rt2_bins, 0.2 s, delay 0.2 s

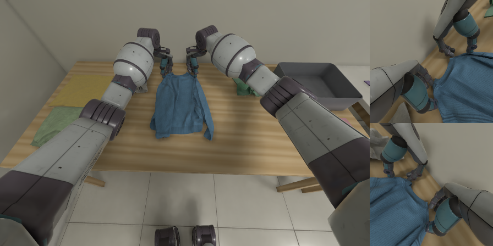R 947 -117 816, -16 -6 -98, 93 33 -17, 40, tips 21 28 153, 30 88 155, 6 88 155. L 956 54 813, -16 8 -98, -87 46 18, 41, tips 21 -27 153, 30 -89 154, 6 -89 155. Base. Head -5 57. Camera 203 -5 1385, 54 -4 -84, -8 -100 0

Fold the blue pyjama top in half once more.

0 133 123 147 132 117 133 169 128 128 128 128 128 128 128 128 128 133 133 147 123 118 125 167 128 128 128 128 128 128 128 128 128 128 128 128 128 128
